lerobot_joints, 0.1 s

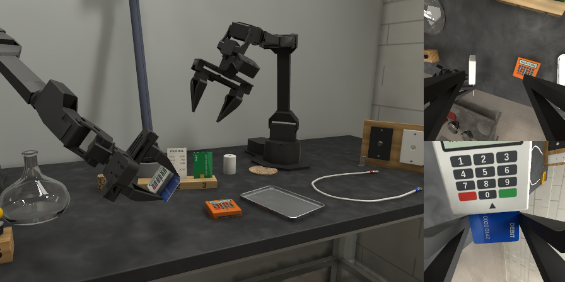R joints 35 22 100 70 43 -10, 415 -65 105, 4 81 -59, 5 58 81, 53. L joints 51 10 78 16 73 49, 315 66 234, -1 -40 -92, 0 92 -40, 66. Camera 1047 -250 344, -89 40 -22, 41 91 1
{"right_j1.pos": 34.8, "right_j2.pos": 22.0, "right_j3.pos": 100.1, "right_j4.pos": 69.9, "right_j5.pos": 43.0, "right_j6.pos": -9.6, "right_grip.pos": 80, "left_j1.pos": 51.4, "left_j2.pos": 10.3, "left_j3.pos": 78.2, "left_j4.pos": 15.6, "left_j5.pos": 73.5, "left_j6.pos": 49.3, "left_grip.pos": 100}

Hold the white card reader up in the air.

{"right_j1.pos": 36.7, "right_j2.pos": 21.0, "right_j3.pos": 96.7, "right_j4.pos": 67.7, "right_j5.pos": 45.2, "right_j6.pos": -4.9, "right_grip.pos": 65, "left_j1.pos": 51.5, "left_j2.pos": 10.0, "left_j3.pos": 79.9, "left_j4.pos": 18.2, "left_j5.pos": 68.9, "left_j6.pos": 48.2, "left_grip.pos": 100}
